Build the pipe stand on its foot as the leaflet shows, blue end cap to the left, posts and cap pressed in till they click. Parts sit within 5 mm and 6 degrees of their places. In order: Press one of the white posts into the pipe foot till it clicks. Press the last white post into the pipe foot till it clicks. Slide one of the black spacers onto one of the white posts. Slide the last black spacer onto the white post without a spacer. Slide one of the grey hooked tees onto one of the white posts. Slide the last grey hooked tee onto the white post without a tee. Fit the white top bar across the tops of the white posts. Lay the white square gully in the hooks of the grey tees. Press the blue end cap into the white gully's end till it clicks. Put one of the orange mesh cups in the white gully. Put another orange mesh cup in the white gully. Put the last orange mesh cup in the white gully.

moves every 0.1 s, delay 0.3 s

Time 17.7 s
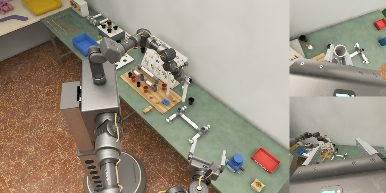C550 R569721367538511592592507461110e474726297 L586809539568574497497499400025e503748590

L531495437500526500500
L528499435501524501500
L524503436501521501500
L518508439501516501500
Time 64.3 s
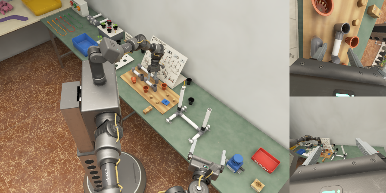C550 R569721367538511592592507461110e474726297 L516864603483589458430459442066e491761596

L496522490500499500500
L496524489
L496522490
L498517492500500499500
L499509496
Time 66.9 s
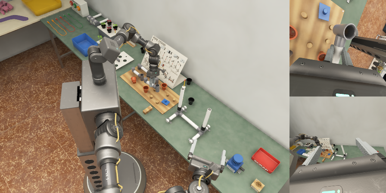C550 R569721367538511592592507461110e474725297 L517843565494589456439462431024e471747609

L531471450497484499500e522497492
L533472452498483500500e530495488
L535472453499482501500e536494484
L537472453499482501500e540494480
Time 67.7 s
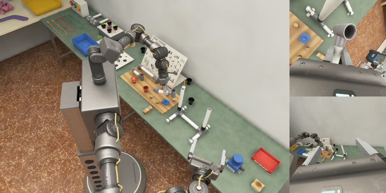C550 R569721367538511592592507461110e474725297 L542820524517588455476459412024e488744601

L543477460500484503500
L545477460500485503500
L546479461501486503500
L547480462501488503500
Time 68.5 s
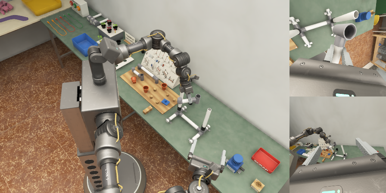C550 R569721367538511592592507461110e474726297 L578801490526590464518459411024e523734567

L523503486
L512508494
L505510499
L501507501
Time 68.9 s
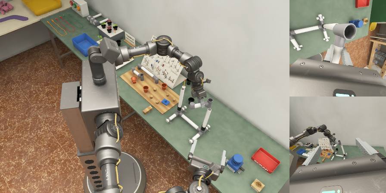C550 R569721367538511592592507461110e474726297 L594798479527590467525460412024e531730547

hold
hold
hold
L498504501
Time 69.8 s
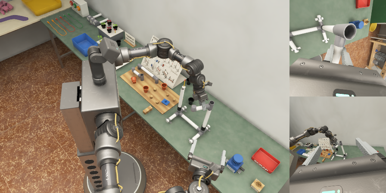C550 R569721367538511592592507461110e474726297 L595803478528590467525460412024e533733543

L499506500
hold
hold
hold
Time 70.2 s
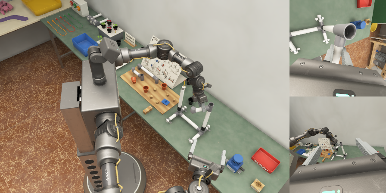C550 R569721367538511592592507461110e474726297 L595807478528590467525460412024e533736543

hold
hold
L498499500
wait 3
L499512499500499501500
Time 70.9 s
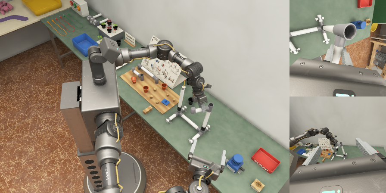C550 R569721367538511592592507461110e474726297 L595808478528590467525460412024e533736543

L499527498500497501500
L501541496500491500500
L502547493499486500500e500529489
L503551492499481501500
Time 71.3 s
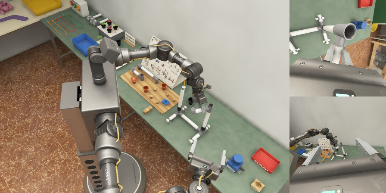C550 R569721367538511592592507461110e474726297 L595810478528590467526460412024e533737543

L504550491500479501500
L504549492500480500500
L504548493500483500500
L502540495500489500500
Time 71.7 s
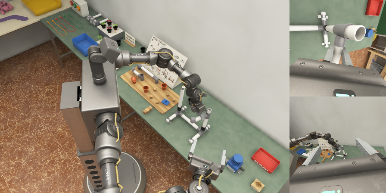C550 R569721367538511592592507461110e474725297 L597829475534590473544460420024e533748538

L500530498500494500500
L499521499
L499515499
L499510499
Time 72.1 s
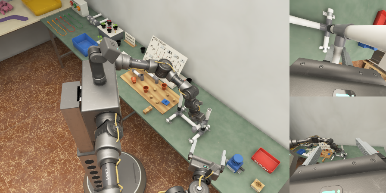C550 R569721367538511592592507461110e474725297 L598847473539590482560460430024e531761528

L499508499
hold
hold
hold
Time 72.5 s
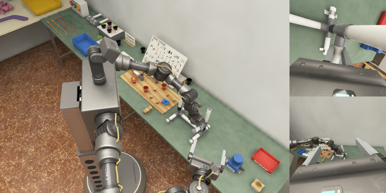C550 R569721367538511592592507461110e474725297 L599853473539590482560460431024e530765526

L498500499500500500518
hold
hold
hold
L499498501
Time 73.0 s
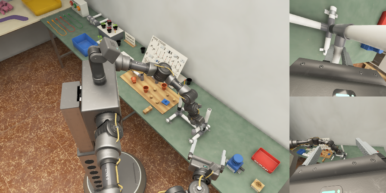C550 R569721367538511592592507461110e474725297 L599854473539590482560460431025e530766525

L495488504
L489475507
L481464513500502500500
L471462519501505500500
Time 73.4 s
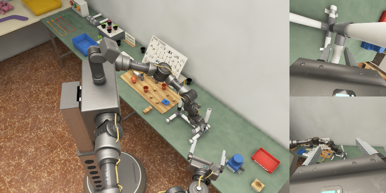C550 R569721367538511592592507461110e474725297 L597852473539590482560460431042e530766527

L462466530502509499500
L456477538503514499500e486481559
L454487545504518499500e479484563
L454493548504520498500e472488563
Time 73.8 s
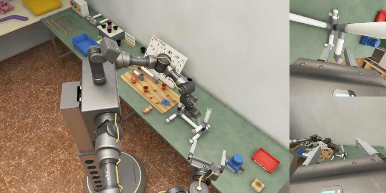C550 R569721367538511592592507461110e474725297 L589839479539590481557460428042e530759539

L454498551505522498500
L455501551505524498503
L456504552505526499500
L457505552505527499507
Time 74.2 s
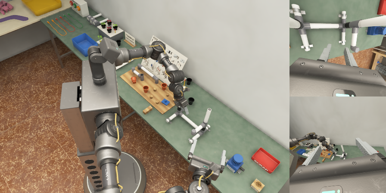C550 R569721367538511592592507461110e474726297 L571834497537590477536463414042e522753564

L459505552505527498500
L459506553505527498505e451491542
L460507554504527498500e450490537
L461508554504527497504e451491531
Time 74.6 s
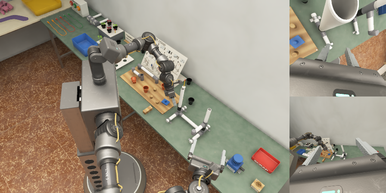C550 R569721367538511592592507461110e474725297 L553835518530591471502469405049e506751586

L461509555504526497500
L462509555504525497504
L463509556504524497500
L464510556503522497503
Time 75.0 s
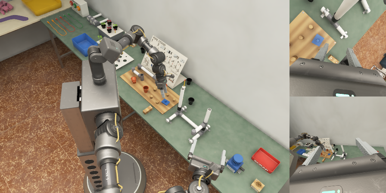C550 R569721367538511592592507461110e474725297 L537838540522592467465476409058e486747602

L465510556502520497500
L466510556502517497500
L467510556502513498500
L468510556501508498500
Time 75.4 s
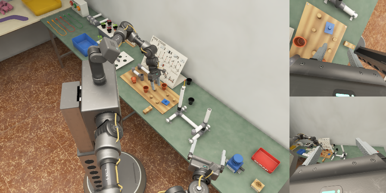C550 R569721367538511592592507461110e474726297 L522841563515593465437482424065e467745610

L468511558500504498500
L469512556
L470512557500500499500
L470513557499500499500
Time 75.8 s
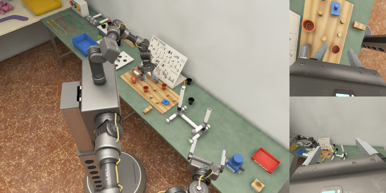C550 R569721367538511592592507461110e474726297 L509845586512593464425485435065e452743613

L471514557
L472515556500500499500e508506500
L474515554
L477516550
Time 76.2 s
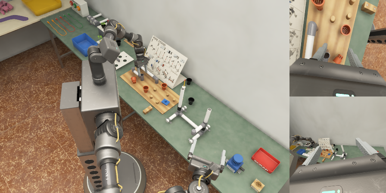C550 R569721367538511592592507461110e474726297 L497851610514592463425485436065e445743614

L482517537
L488518525
L495516511
L499513502
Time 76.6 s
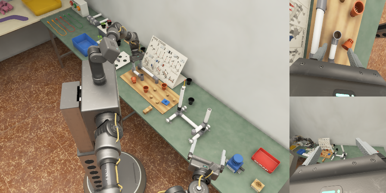C550 R569721367538511592592507461110e474725297 L487857631514592463424486436065e450748613

L501507499
hold
hold
L501508496500500500477
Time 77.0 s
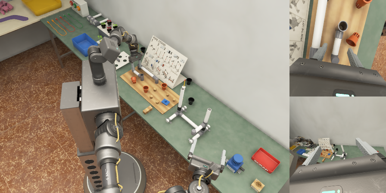C550 R569721367538511592592507461110e474725297 L485863636514592463424486436065e454755611

L503517493
L505524490499499500500
L506526490
L504523491
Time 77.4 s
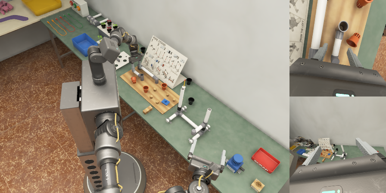C550 R569721367538511592592507461110e474726297 L485865635514592463424486436055e455756611

L503518492
L502510495
hold
hold
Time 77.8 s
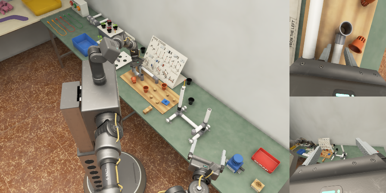C550 R569721367538511592592507461110e474726297 L487875630515591462425485435042e458765608

L500500500500500499460
L500500501500500499460
L500500500500500500460
L500499500500500500465
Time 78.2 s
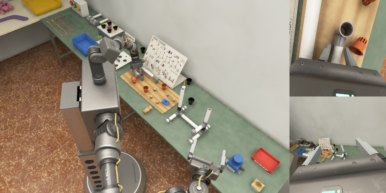C550 R569721367538511592592507461110e474726297 L487876630515592462425486435042e458766607

hold
hold
hold
hold
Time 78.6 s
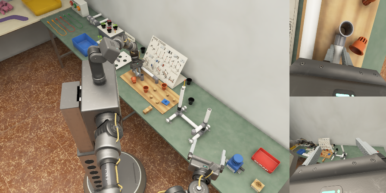C550 R569721367538511592592507461110e474726297 L487876630515591462425486435024e458766607

hold
hold
L501500500
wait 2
L501488500
L503474500
L511460498
L522453495
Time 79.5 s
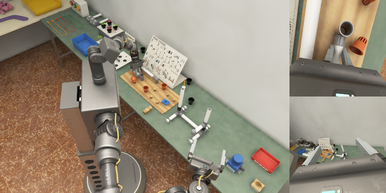C550 R569721367538511592592507461110e474726297 L487876630515591462425486436024e458766607

L530452488
L537454481499500501500
L541456473499498502500
L540458468499495502500
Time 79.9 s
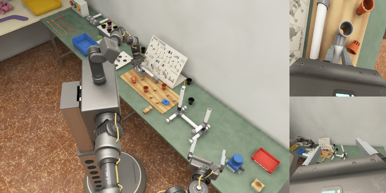C550 R569720367538511592592507461110e474726297 L492863629516591463425487435024e455753611

L538461463500493502500
L537461460500492501500
L535463457499490501500
L534466455499489501500
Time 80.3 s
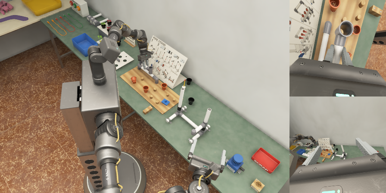C550 R569721367538511592592507461110e474726297 L507845619515592463428485433024e455743613

L533467453500488501500
L532468452500488501500
L531469451500487501500e516490498
L530470449500486501500e522489496
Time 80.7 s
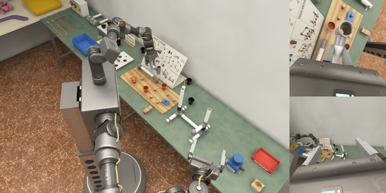C550 R569721367538511592592507461110e474726297 L521830602519592465438484423024e454739613

L528472449501486500500e525489494
L527472446501486500500
L526474446501487500500
L526474445500487500500
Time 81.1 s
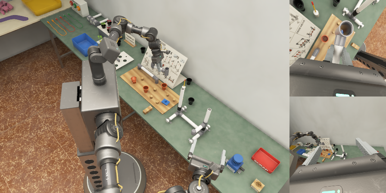C550 R569721367538511592592507461110e474726297 L534817582523592470453484413024e460735612

L525476445500488500500
L523478444500489500500
L521482446500491500500e548483474
L519486449500493500500
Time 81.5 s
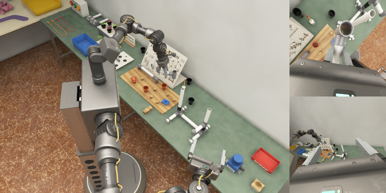C550 R569721367538511592592507461110e474725297 L545806560529593477470485406024e474731608

L514494460
L509501470
L505507486
L501509496
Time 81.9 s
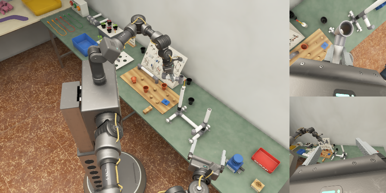C550 R569721367538511592592507461110e474725297 L554799538532593481483486403024e494725598

L499507501
hold
L500500500500499500500
hold
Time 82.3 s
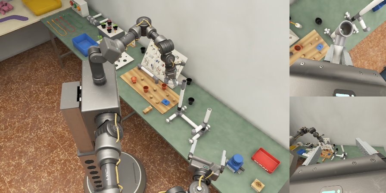C550 R569721367538511592592507461110e474725297 L556801530532593481483486402024e501726592

hold
hold
L499505501501500500500
L499509501
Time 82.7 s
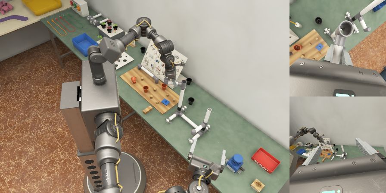C550 R569721367538511592592507461110e474725297 L556801530532593481484486402024e501726592

L499512500
L500510500
L500510500
L500509500
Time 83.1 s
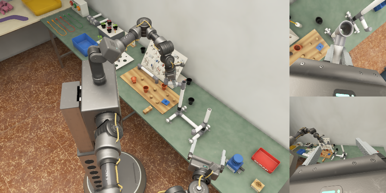C550 R569721367538511592592507461110e474725297 L556803530532593482484487402024e501727592

L499506500
hold
hold
hold
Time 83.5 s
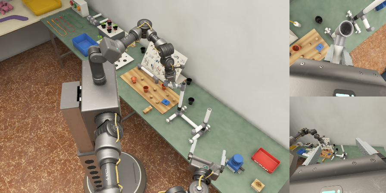C550 R569721367538511592592507461110e474725297 L556807530532593482485487402024e502730592

hold
L499512499500499500500
L499525497500496500500
L499535494500489501500
L499536491500483501500
L500534489500478500500e520519480
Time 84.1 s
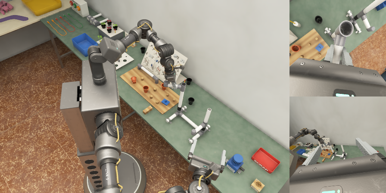C550 R569721367538511592592507461110e474725297 L556811530533593483486487402024e503733592

L501530488500475500500e523517476
L502528488500474500500e525515472
L503528488500475500500
L504528489500475501500
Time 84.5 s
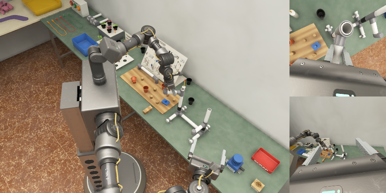C550 R569721367538511592592507461110e474725297 L556823527535593490506487401024e507740587

L505530489500475501500
L505531491500478500500
L505532493500482500500
L503528496500489500500
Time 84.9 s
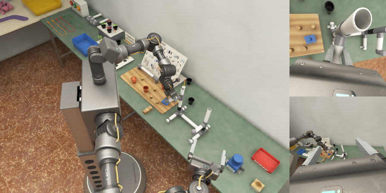C550 R569721367538511592592507461110e474725297 L557835522536593503542487410024e517747575

L501523498500495500500
L500516499
L500512499
L500509500
